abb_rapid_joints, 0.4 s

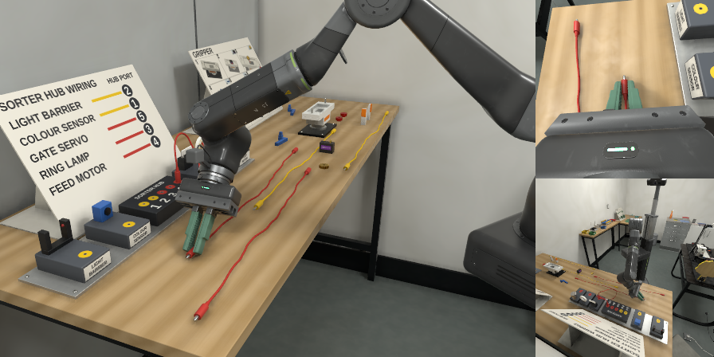R joints -49 65 55 50 60 76, 415 572 16, -41 55 -73, 80 60 0, 11. Torso joints 460. Base. Camera -293 855 465, 78 -49 -39, -53 -85 0
MoveAbsJ [-49.0,65.0,55.1,50.1,60.5,76.0], vmax, fine, tool0;
g_MoveTo 10.6;
Set_torso [459.9];
Set_base [0.0,0.0,0.0];

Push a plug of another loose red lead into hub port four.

MoveAbsJ [-49.1,62.0,56.0,48.8,60.7,75.8], vmax, fine, tool0;
g_MoveTo 0.0;
Set_base [0.1,0.1,0.0];
